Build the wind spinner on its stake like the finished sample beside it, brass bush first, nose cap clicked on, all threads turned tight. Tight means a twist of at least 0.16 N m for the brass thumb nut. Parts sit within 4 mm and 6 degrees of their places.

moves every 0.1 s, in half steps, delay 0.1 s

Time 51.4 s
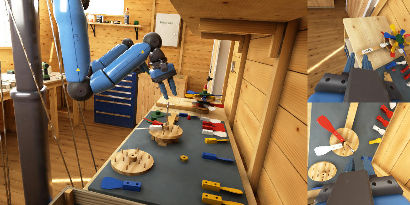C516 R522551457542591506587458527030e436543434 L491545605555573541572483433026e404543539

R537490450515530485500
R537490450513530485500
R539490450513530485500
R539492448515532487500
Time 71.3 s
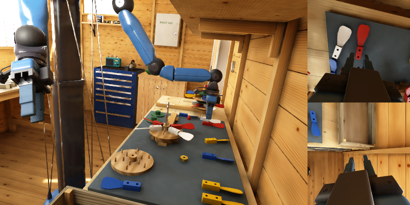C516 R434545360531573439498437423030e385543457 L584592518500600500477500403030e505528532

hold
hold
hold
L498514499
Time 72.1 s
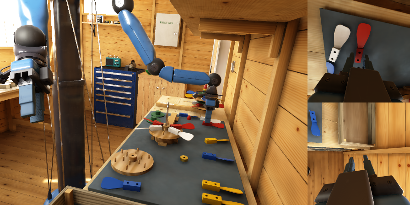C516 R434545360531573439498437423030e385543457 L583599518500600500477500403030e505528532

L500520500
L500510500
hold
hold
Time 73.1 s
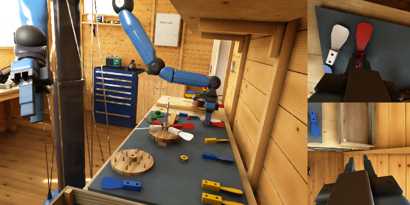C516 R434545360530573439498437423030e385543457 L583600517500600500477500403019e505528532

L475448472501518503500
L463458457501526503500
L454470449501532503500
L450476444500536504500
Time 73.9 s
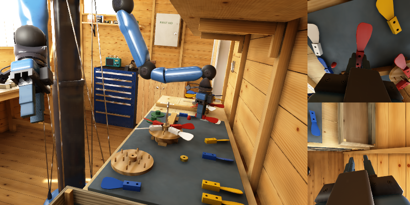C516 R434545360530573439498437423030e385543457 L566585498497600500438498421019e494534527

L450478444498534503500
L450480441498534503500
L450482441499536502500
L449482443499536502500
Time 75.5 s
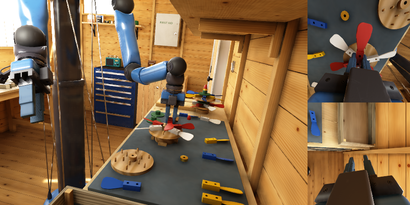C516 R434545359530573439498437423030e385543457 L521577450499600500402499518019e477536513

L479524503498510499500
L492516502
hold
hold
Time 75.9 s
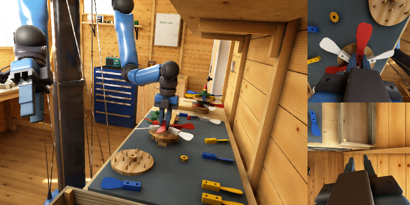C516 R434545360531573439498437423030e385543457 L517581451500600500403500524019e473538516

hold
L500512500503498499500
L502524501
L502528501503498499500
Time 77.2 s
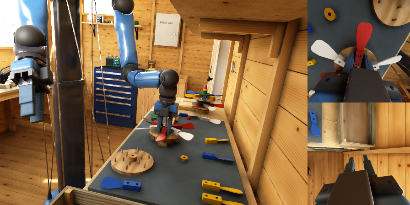C516 R434545360531573439498437423030e385543457 L517589451500600502403500523030e473538516

L503462499500498500500
L522452502502490501500
L543450507506482502500
L562460518509474504500
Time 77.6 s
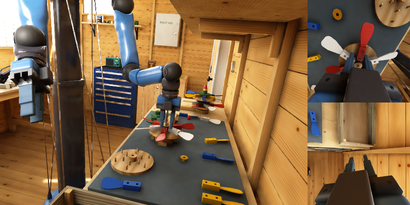C516 R434545360531573439498437423030e385543457 L521581451499600503402499518030e475537514

L572476532509468504500
L571492548506464502500
L566502564501464498500
L559510578499466497500
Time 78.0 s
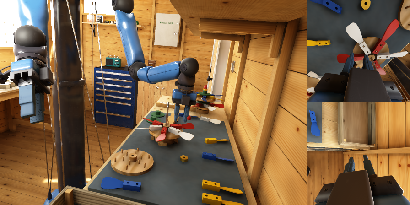C516 R434545359531573439498437423030e385543457 L536577459496600507400497493030e483534511

L553514584500466496500
L549514586500466496500
L549510586500466496500
L549510586502468497500
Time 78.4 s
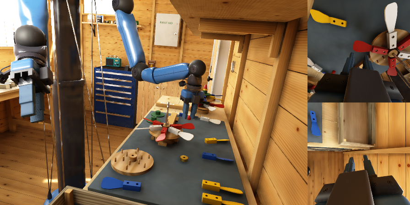C516 R434545360531573439498437423030e385543457 L548579478497600506406499467030e485535519

L550510585502470497500
L552512586501470498500
L552512586503472499500
L553510584502472501500
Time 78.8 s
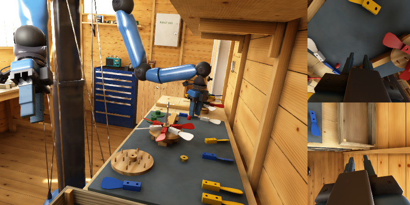C516 R434545359531573439498437423030e385543457 L559582497497600506416500446030e488536525

L553512584502472501500
L553514584502472501500
L553512584502472501500
L554510582502472501500
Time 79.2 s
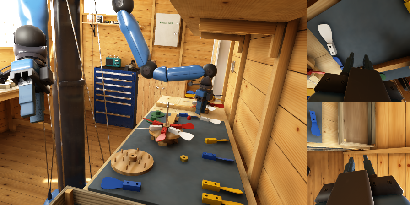C516 R434545360531573439498437423030e385543457 L571585516494600506430500429030e496533530

L552512581502474501500
L548514574502476501500
L540516564502478501500
L527518543502486501500
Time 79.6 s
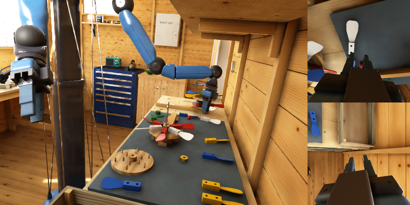C516 R434545360531573439498437423030e385543457 L582588533491599505445499416030e506528536

L514520523503494499500
L506514509501498498500
hold
hold
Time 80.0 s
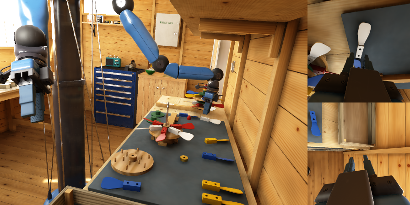C516 R434545360531573439498437423030e385543457 L585592538491599505449500414030e511524538

hold
L498514499
L497528498
L497536498
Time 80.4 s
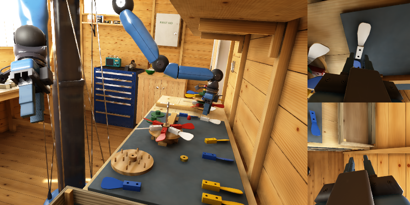C516 R434545360531573439498437423030e385543457 L585594537491599505449500414030e511524538

L498538499500500500470
L500530500
L500520500
L500512500
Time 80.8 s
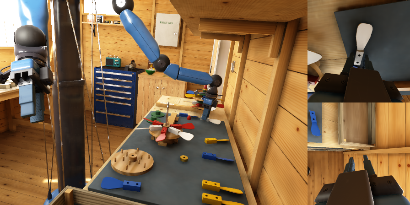C516 R434545360531573439498437423030e385543457 L585601537491599506449500414024e512523538

hold
hold
hold
L499488502
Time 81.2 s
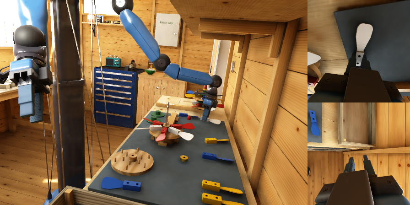C516 R433545360531573439498437423030e385543457 L585601537491599506449500414019e513523538

L498470499500498500500
L490456489500492500500
L478452479500482500500
L467462469500474500500
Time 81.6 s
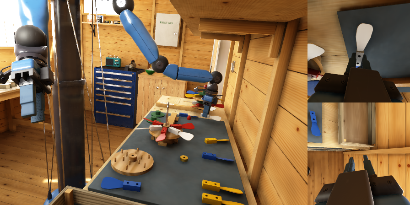C516 R434545360530573439498437423030e385543457 L583595536491599505453500412019e510525538

L461476461500468500500
L456486457499464502500
L456490457499464502500
L458490458499464502500
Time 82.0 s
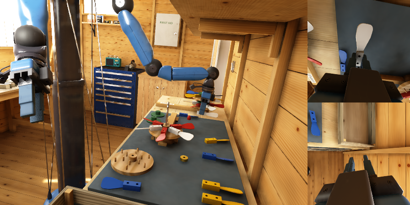C516 R434545359531573439498437423030e385543457 L574590527490599502477500403019e502530535

L459488457500464500500
L459488457500466500500
L459488457500466500500
L459488457500464500500
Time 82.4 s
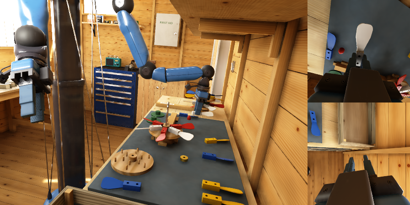C516 R434545360530573439498437423030e385543457 L565587517490599500503500400019e494534534

L458488458499464502500
L458490458499464502500
L459490457500464500500
L459488457500464500500
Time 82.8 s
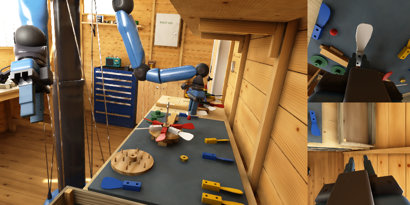C516 R434545360530573439498437423030e385543457 L556585508490599497531500405019e487537532

L459488457499464502500
L459490457499464502500
L459490457500464500500
L459490460500466500500
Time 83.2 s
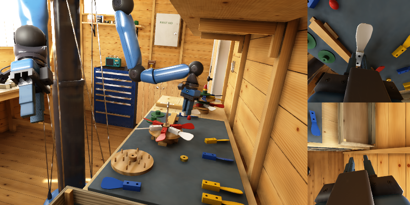C516 R434545360530573439498437423030e385543457 L547582498491599494556500417019e480539531

L459488460500466500500
L459488457497464501500
L459490457497464501500
L459490460500464500500
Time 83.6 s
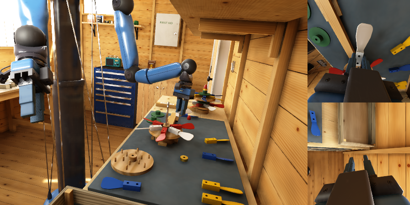C516 R434545360530573439498437423030e385543457 L538580489493599492576500435019e474541531

L459490460500464500500
L461490458499464502500
L462492459499466502500
L466494464500468500500
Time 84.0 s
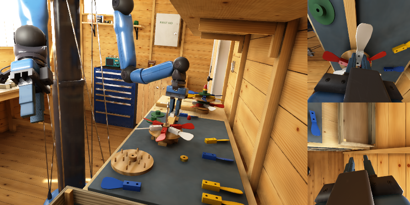C516 R434545360530573439498437423030e385543457 L529578479495599490591500458019e470541531

L470500469500472500500
L478510479499480502500
L489518488499490502500
L496512495500496500500
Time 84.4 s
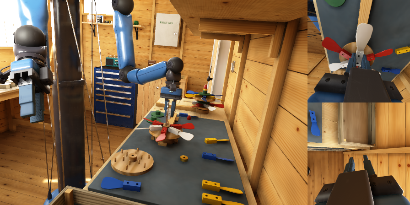C516 R434545359531573439498437423030e385543457 L523579473497599489597501475019e467542531

hold
hold
L499514502
L499526502498498499500
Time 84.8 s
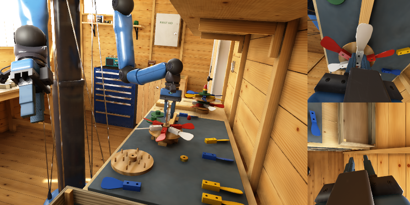C516 R434545360531573439498437423030e385543457 L523580473497599489597500476019e467542531

L499528502
L500524500
L500520500
L500516500500500500511
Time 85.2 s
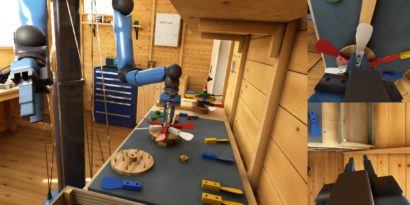C516 R434545360531573439498437423030e385543457 L523586473498599489597500477019e466542532

L500510500
hold
hold
hold
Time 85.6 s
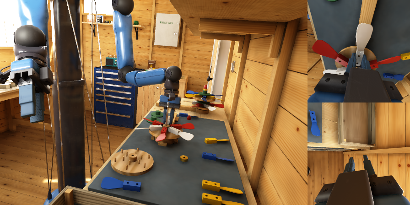C516 R434545360531573439498437423030e385543457 L523588473498599489597500477023e465542532

hold
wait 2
L500480500
L498464503
L493460519507506497500
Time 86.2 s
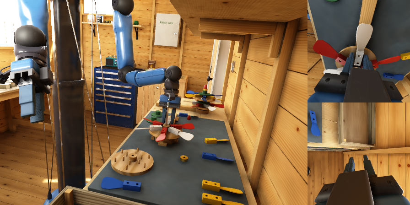C516 R434545360531573439498437423030e385543457 L523586473498599489597500477030e466542532

L488466537517512492512
L484482554522516488500
L480498564526518486500
L478506567528518487500
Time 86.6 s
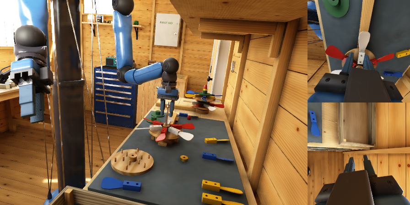C516 R434545359530573439498437423030e385543457 L521580481503600499595497469039e463543534

L481508566528520487500
L482508565527520484500
L482506565527520484500
L482506565529518485500
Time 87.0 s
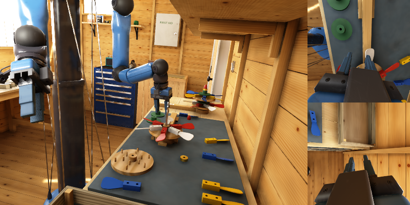C516 R434545360531573439498437423030e385543457 L516581495515597518589494455042e455543542

L482506565529518485500
L480508564528520487500
L483510560526520486500
L486514555525516487500
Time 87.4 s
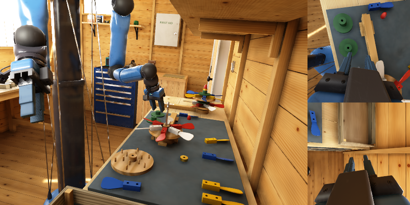C516 R434545359531573439498437423030e385543457 L512583510530589535581496441042e447542552

L488518547522514488500
L492526531514510493500
L495530516508506495500
L498518506
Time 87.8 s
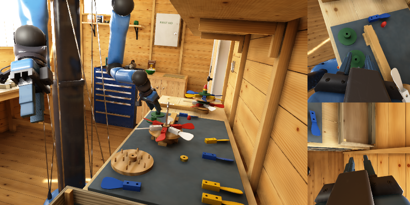C516 R434545360531573439498437423030e385543457 L509587520541580544573500432042e443540562

hold
hold
L498522499
L498542499500498500460
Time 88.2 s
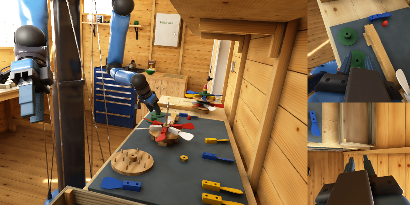C516 R434545359531573439498437423030e385543457 L509589520542579545573500431042e443539562

L498544499500498500460
L500534500499500502460
L500520500
L500506500500500500462
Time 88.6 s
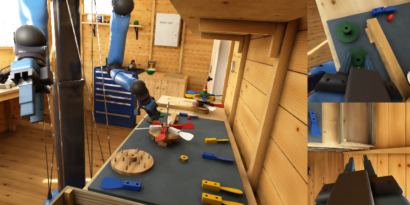C516 R434545360531573439498437423030e385543457 L509598520542579545573500432037e443540561

hold
hold
hold
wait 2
L500484500
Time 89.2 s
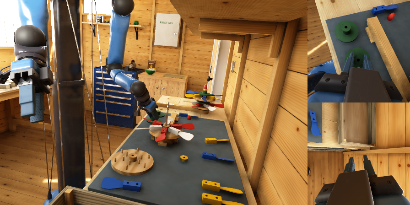C516 R434545360531573439498437423030e385543457 L509599520542579545573500432029e443540561

L499464497500502500500
L503446488500510500500
L508436477500518500500
L514438464500526500500
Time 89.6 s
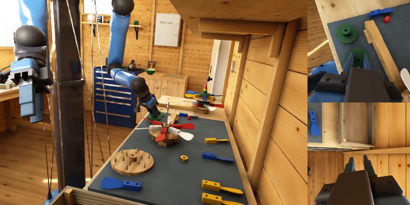C516 R434545359530573439498437423030e385543457 L509592519543579543571500429029e443540562

L518444454500532500500
L518448450500534500500
L518450447500536500500
L516452446498536499500
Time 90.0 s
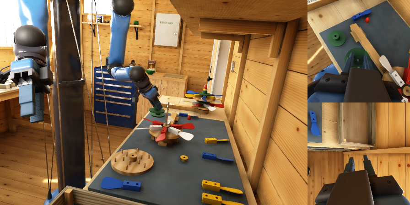C516 R434545360531573439498437423030e385543457 L513579510552579532553500415029e445540561

L515452448498534499500
L515452448500536500500
L513452447500536500500
L511452445500536500500
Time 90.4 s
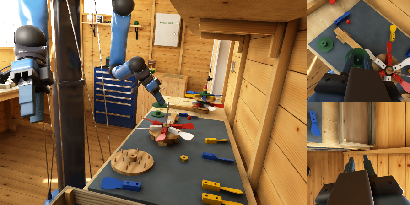C516 R434545360531573439498437423030e385543457 L516568498559579516527500404029e448541558

L511452445500536500500
L511454445500534500500
L512454444498534499500
L511458443498536499500
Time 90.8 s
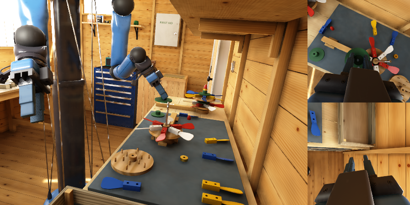C516 R434545360531573439498437423030e385543457 L519558486561579500501500400029e451542552

L508462443501536498500
L507466441501536498500
L507470438500534500500
L506480442500532500500
